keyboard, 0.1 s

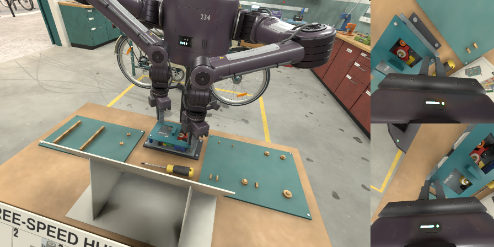R -72 475 637, 0 100 0, 49 0 -87, 15. L 63 475 491, 0 100 -1, 48 0 -88, 15. Base. Camera 548, 5 61 79, 100 -8 0

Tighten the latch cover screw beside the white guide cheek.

R> q12 L> a1 q12
